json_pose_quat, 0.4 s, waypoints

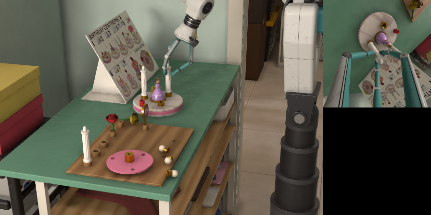R 526 -180 127, 41 8 -91, 89 21 42, 16, tips 0 -15 199, 12 7 199, -11 8 198. Camera -169 1614 813, 34 -85 -40, -93 -37 -2
{"arm": {"position": [0.526, -0.180, 0.127], "rotation": [0.138, 0.609, 0.764, 0.162], "gripper": 0.016, "thumb": [0.000, -0.015, 0.199], "index": [0.012, 0.007, 0.199], "middle": [-0.011, 0.008, 0.198]}}

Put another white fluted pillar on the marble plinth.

{"arm": {"position": [0.526, -0.180, 0.123], "gripper": 0.001, "thumb": [0.000, -0.006, 0.195], "index": [-0.002, 0.000, 0.194], "middle": [0.002, 0.001, 0.193]}}
